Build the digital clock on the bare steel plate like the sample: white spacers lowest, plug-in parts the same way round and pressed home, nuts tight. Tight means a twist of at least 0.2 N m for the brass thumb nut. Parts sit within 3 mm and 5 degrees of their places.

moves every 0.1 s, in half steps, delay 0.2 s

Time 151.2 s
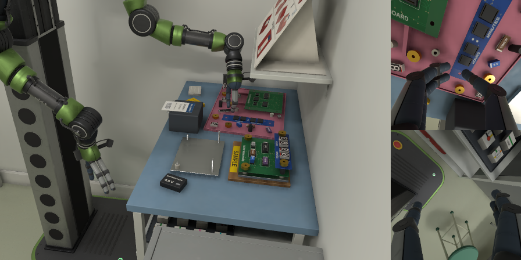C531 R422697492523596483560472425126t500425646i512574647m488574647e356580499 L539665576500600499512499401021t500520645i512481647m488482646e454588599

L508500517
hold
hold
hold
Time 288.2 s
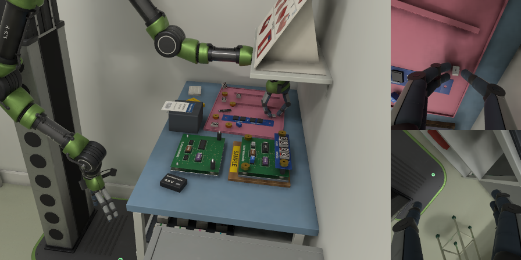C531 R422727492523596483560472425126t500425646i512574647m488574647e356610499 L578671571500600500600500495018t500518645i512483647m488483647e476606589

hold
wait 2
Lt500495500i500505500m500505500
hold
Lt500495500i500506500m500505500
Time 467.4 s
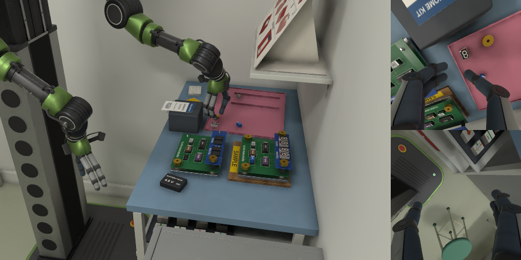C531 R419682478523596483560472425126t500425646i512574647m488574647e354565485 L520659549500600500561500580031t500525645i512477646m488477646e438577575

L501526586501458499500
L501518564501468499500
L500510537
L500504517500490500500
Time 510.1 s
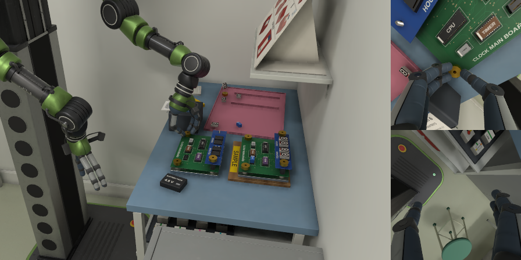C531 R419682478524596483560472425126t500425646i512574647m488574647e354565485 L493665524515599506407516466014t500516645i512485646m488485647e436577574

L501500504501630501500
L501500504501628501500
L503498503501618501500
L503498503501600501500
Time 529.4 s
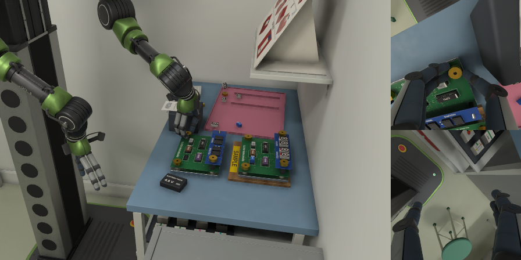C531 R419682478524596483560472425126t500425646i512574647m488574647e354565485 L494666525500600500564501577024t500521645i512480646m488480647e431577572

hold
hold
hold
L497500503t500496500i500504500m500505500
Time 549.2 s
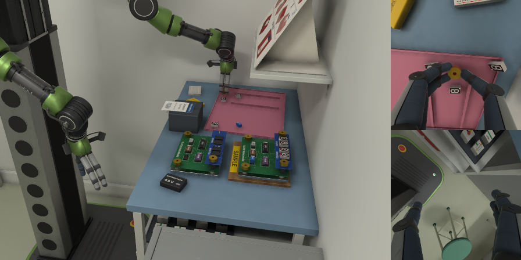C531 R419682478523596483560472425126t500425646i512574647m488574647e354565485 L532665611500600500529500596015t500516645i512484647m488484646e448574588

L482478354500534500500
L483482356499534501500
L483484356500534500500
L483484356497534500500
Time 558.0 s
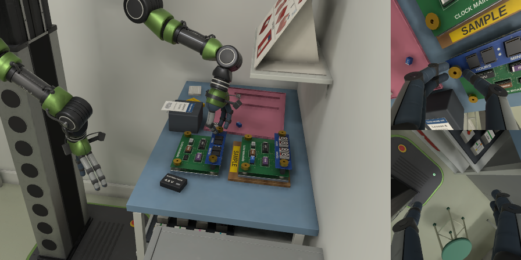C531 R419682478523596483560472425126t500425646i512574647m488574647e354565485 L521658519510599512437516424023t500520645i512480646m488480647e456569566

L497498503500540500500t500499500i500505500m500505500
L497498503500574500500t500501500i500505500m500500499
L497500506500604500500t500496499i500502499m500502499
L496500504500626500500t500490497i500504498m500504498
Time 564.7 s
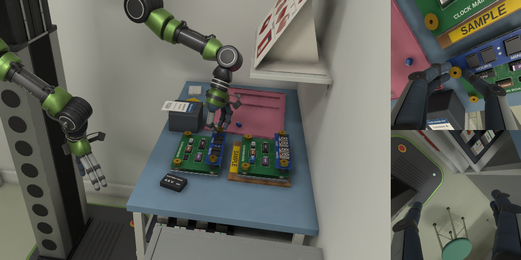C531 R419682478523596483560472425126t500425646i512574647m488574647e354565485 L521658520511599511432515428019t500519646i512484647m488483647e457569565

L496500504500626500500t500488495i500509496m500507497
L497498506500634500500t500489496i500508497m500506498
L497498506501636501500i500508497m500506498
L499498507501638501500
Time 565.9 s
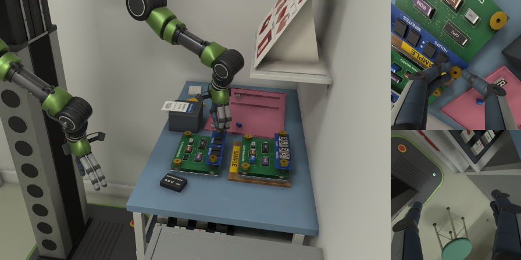C531 R419682478523596483560472425126t500425646i512574647m488574647e354565485 L521658521503599484481517597016t500518645i512484647m488485646e457567559

L503498500501636499500
L501498499501636499500
L501498499500636500500
L500498497500638500500
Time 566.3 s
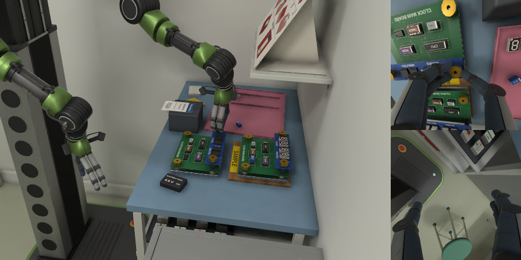C531 R419682478523596483560472425126t500425646i512574647m488574647e354565485 L521658520490599487557516581016t500518645i512484647m488485646e451570562

L500498497499638499500
L500500497499636499500
L499500499499624499500
L499500499500604497500
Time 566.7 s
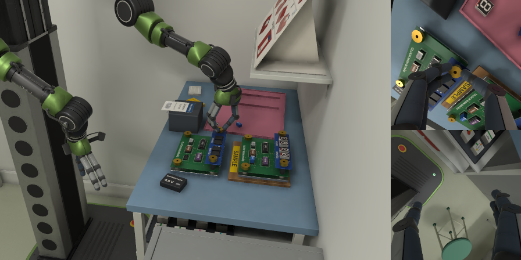C531 R419682478523596483560472425126t500425646i512574647m488574647e354565485 L522658520483599498597517515015t500517645i512485646m488486646e447573566

L499498499499568496500
L500500500500536497500
hold
hold
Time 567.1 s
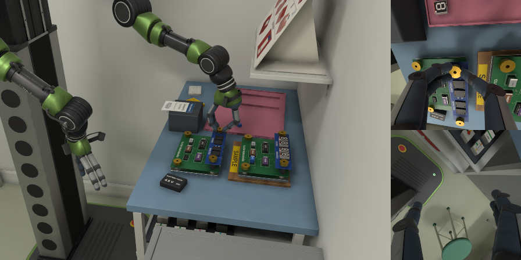C531 R419682478523596483560472425126t500425646i512574647m488574647e354565485 L522658520486599507591516461014t500517645i512485646m488486646e445574568

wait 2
L499500501t500496499i500504499m500503500
Lt500501500i500501500m500501500
L499500501497484500500t500502500i500499500m500499500
L499500504497460500500t500503500i500498500m500497500
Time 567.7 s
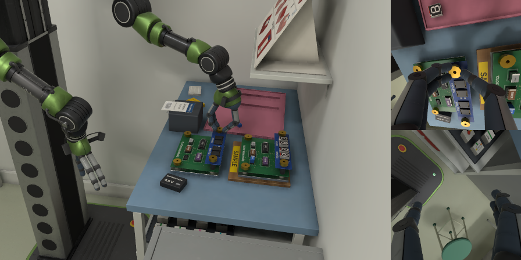C531 R419682478523596483560472425126t500425646i512574647m488574647e354565485 L522658520486599507589516458016t500518645i512484647m488485646e445574568

L499500504497424500500i500498500
L499500504500396500500t500501500i500498500
L499498504500376500500
L499498504501368499500
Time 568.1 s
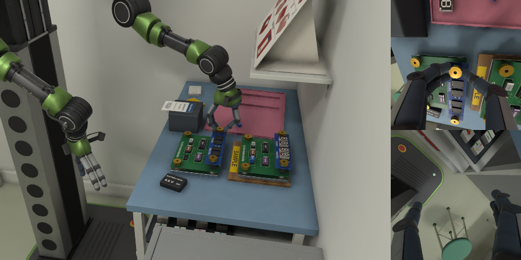C531 R419682478523596483560472425126t500425646i512574647m488574647e354565485 L521658520484599499599516500021t500520645i512482646m488482646e446573568

L499498504501364499500i500499500
L499498504501362499500i500498500m500499500
L497498506501362499500
L496498504501362499500i500499500
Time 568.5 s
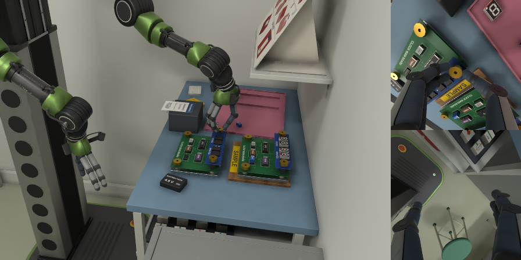C531 R419682478523596483560472425126t500425646i512574647m488574647e354565485 L521658520488599489576516563022t500520645i512481646m488482646e449571564

L494498503500364500500m500499500
L496498501500364500500t500501500m500499500
L496498501500364500500
L494498500501362501500
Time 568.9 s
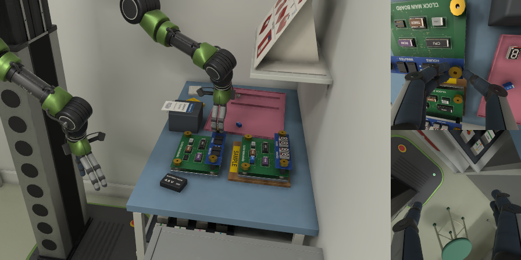C531 R419682478523596483560472425126t500425646i512574647m488574647e354565485 L521658521501599484497516599023t500521645i512480646m488480646e455568559

L494498500501362501500m500499500
L496498499501362501500
L494498500500364500500
L496498499500364500500
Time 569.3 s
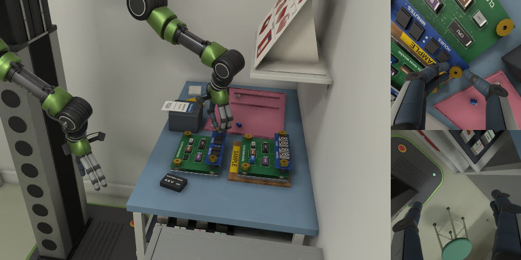C531 R419682478523596483560472425126t500425646i512574647m488574647e354565485 L521658520512599490427516566024t500521645i512480646m488480646e461564558

L496500499499364501500
L499500499499362501500
L499498499499362501500
L500498497500364500500
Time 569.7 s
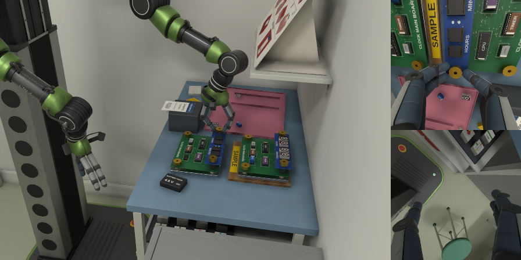C531 R419682478523596483560472425126t500425646i512574647m488574647e354565485 L520658520516599500401516504024t500521645i512480646m488480646e462565560

L499498499500376500500
L499498499500392500500
L497498500499428501500
L497498500497462500500
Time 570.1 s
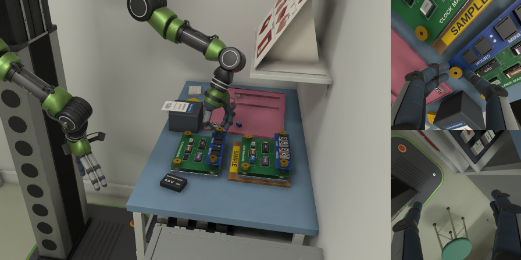C531 R419682478523596483560472425126t500425646i512574647m488574647e354565485 L521658520511599512429516431024t500521645i512480646m488480646e458568564

L499500501
hold
hold
hold
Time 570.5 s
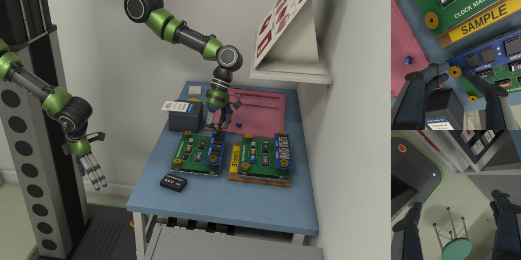C531 R419682478523596483560472425126t500425646i512574647m488574647e354565485 L521658520509599512437515424024t500521645i512480646m488480646e456569565

Lt500497500i500505500m500504500
L499498501501504499500
L497498500501520499500t500497500m500504500
L497498500501540499500t500496500i500505500m500505500
L497498503501574499500t500501500i500501500m500501500
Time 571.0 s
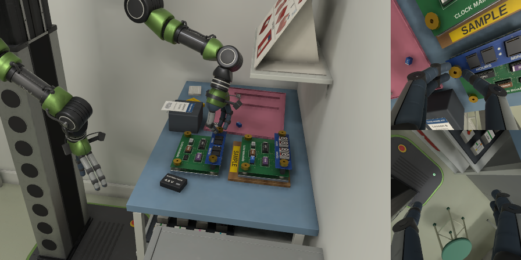C531 R419682478523596483560472425126t500425646i512574647m488574647e354565485 L521658520510599512434516426019t500519645i512484647m488482647e456569565

L496500504500604500500t500497499i500504499m500503499
L497500506500626500500t500492497i500506497m500506497
L497498506500634500500t500489496i500507497m500507497
L497498506500638500500
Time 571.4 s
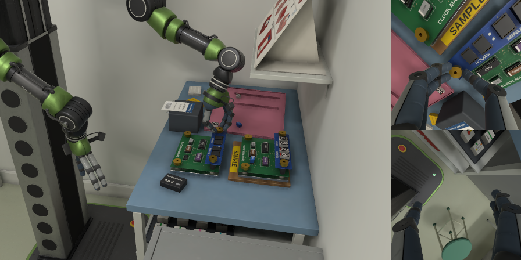C531 R419682478523596483560472425126t500425646i512574647m488574647e354565485 L521658520516599504404517478016t500519645i512486646m488484646e460566562

L499498507500638500500t500491497
L500498506501638501500t500490497i500507498
L500498506501636501500
L501498504501636501500
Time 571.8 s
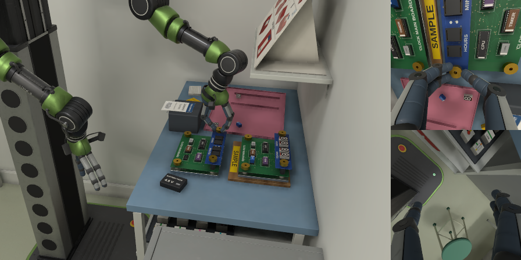C531 R419682478523596483560472425126t500425646i512574647m488574647e354565485 L520658520515599492413517546015t500518645i512486646m488485646e461565559

L503498503500636500500
L503498503500638500500
L504498501501638499500
L504498501501638499500
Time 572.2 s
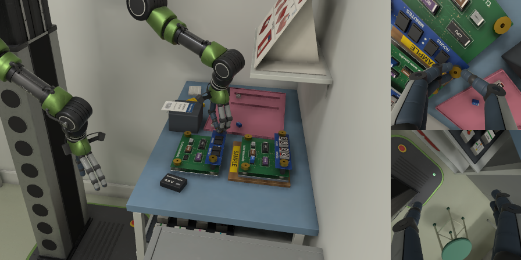C531 R419682478523596483560472425126t500425646i512574647m488574647e354565485 L521658521504599484472517594015t500518645i512486646m488485645e458566558

L503498500501636499500
L504498499501636499500
L503498497500636500500
L503498497499638499500
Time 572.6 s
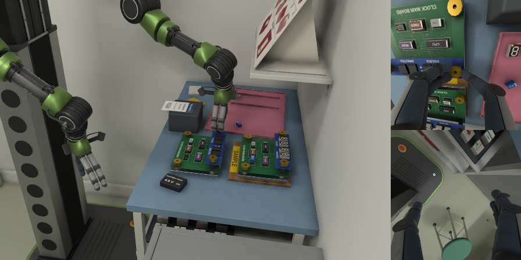C531 R419682478523596483560472425126t500425646i512574647m488574647e354565485 L521658521490599487557517581015t500518645i512485646m488486645e453569561

L500498497499638499500
L500498497500638497500
L499498496500634497500i500508497m500504500
L499500496500622497500
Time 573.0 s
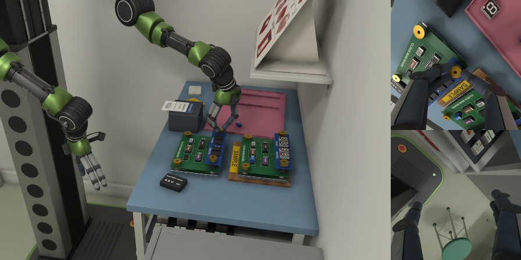C531 R419682478523596483560472425126t500425646i512574647m488574647e354565485 L522658520483599498597517515014t500517645i512486646m488486645e448572566

L499498496499604499500
L499498499499570499500t500492497i500507497m500503499
Lt500493497m500502499
Lt500494498i500506498
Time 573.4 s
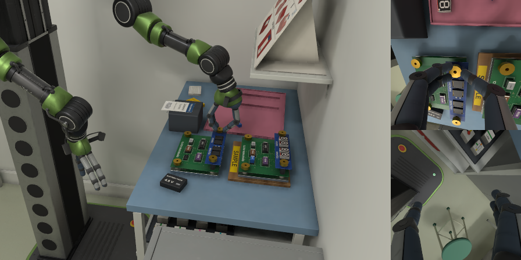C531 R419682478523596483560472425126t500425646i512574647m488574647e354565485 L522658520484599506591517463014t500517645i512486646m488486646e446573568

Lt500496499i500503499m500501500
Lt500497499
hold
Lt500498500i500502500m500501500
L499502501500502500500t500499500i500501500m500500499
L499502501500492500500t500501500i500499500m500499500
L497502503499474499500t500503500i500497500m500497500
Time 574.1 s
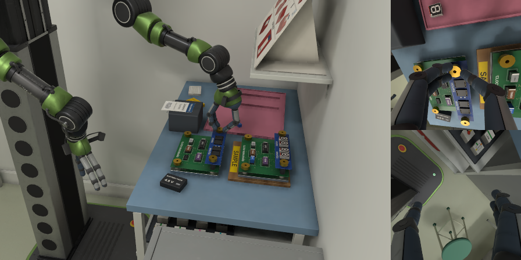C531 R419682478523596483560472425126t500425646i512574647m488574647e354565485 L522658520485599507589516458014t500517645i512486646m488485646e446573568

L497502503499444499500m500497500
L497502506501410499500
L499500504501386499500
L500498506501370499500
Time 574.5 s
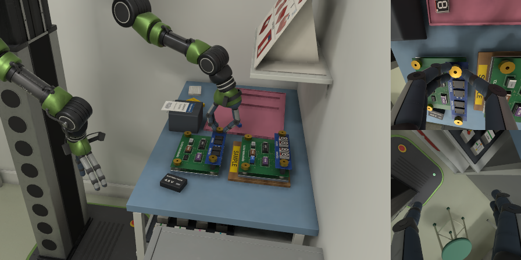C531 R419682478523596483560472425126t500425646i512574647m488574647e354565485 L521658520484599502597516483020t500520645i512483646m488482646e445573568

L499498504501364499500
L499498504501362499500
L499498504501362499500
L499498504501364499500
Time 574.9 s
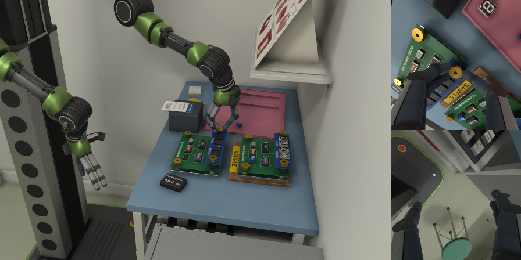C531 R419682478523596483560472425126t500425646i512574647m488574647e354565485 L521658520486599491582516555021t500520645i512483646m488482646e449571564

L496498504500364500500
L494498503500364500500
L493498501500362500500i500498500m500499500
L494498500501362501500m500498500
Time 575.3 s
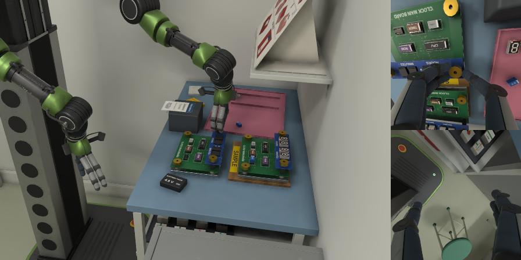C531 R419682478523596483560472425126t500425646i512574647m488574647e354565485 L521658521497599484517516597021t500520645i512483646m488482646e455568560

L494498500501364501500i500498500
L496496499501364501500
L494498500500364500500
L497498500500362500500
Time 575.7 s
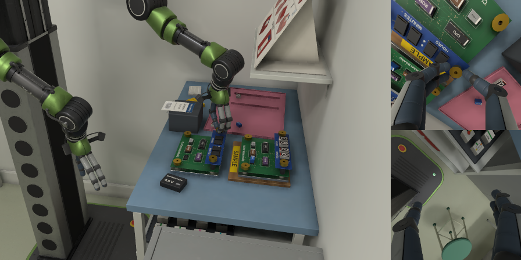C531 R419682478523596483560472425126t500425646i512574647m488574647e354565485 L521658520510599488434516574023t500520645i512481646m488480646e461564558

L496498499500364500500
L497498497500364500500
L497498497499364501500t500501500i500499500
L500498497499362501500
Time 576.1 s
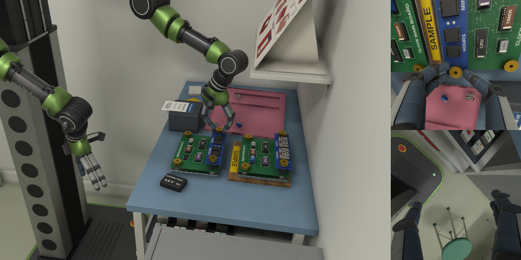C531 R419682478523596483560472425126t500425646i512574647m488574647e354565485 L520658520516599498402516514023t500520645i512481646m488480646e462565560

L499500499499368501500
L499500499500382500500
L499498499500408500500
L497498500500444500500
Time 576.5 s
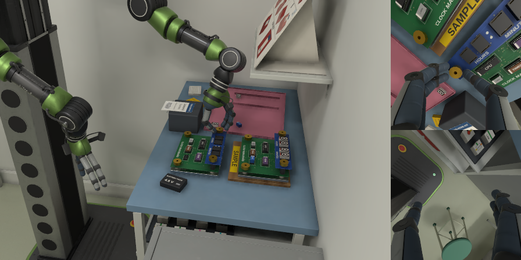C531 R419682478523596483560472425126t500425646i512574647m488574647e354565485 L521658519512599511425516436024t500521645i512480646m488480646e458568564

hold
hold
L499498501499500499500
hold
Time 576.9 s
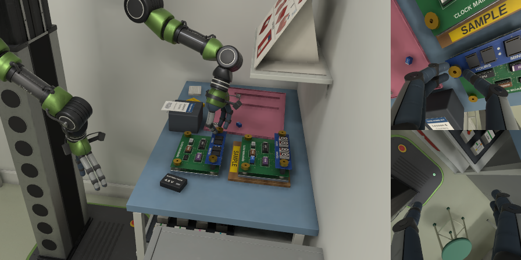C531 R419682478523596483560472425126t500425646i512574647m488574647e354565485 L520658519510599512437516424024t500521645i512480646m488480646e456569565

hold
L500498500500502500500t500498500i500503500m500502500
L499500501500506500500t500496500i500504500m500504500
L499500501500520500500i500504500
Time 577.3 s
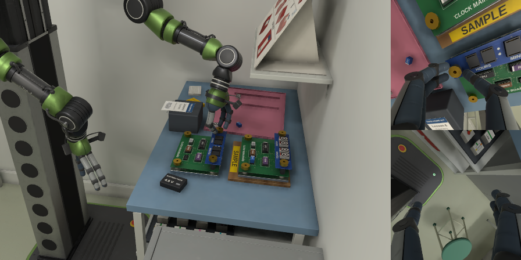C531 R419682478523596483560472425126t500425646i512574647m488574647e354565485 L520658519510599512436516425022t500520645i512481646m488481646e456569565

L497500503499538499500t500496500i500504500m500504500
L497498503499572499500t500501500i500499500m500504500
L497500506500604500500t500498499i500502499m500501500
L497500506500626500500t500493497i500505498m500502499
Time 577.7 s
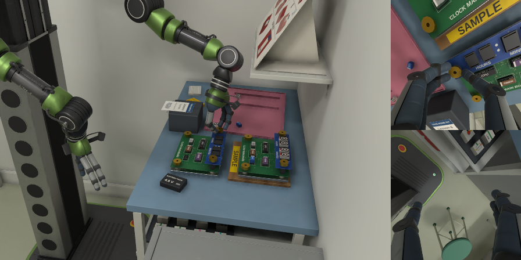C531 R419682478523596483560472425126t500425646i512574647m488574647e354565485 L520658520513599509423516438018t500519645i512483647m488484646e457568565

L497498506501636501500t500489496i500508497m500504498
L497498506501638501500m500505498
L500498506501638501500
L500498506500638500500i500505499
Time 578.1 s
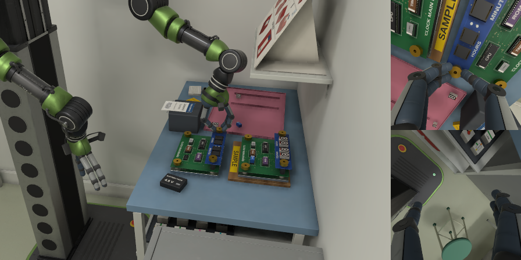C531 R419682478523596483560472425126t500425646i512574647m488574647e354565485 L520658520516599497403516518014t500517644i512486645m488485646e461565560

L501498504500636500500
L501498504501636499500
L503498503501638499500
L504498501501638499500
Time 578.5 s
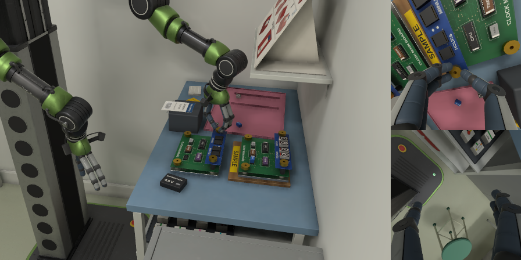C531 R419682478523596483560472425126t500425646i512574647m488574647e354565485 L521658521508599486445516582014t500517644i512485646m488485646e461564558

L504498501503638500500
L503498500501638499500
L504498499501638499500
L504498499501638499500
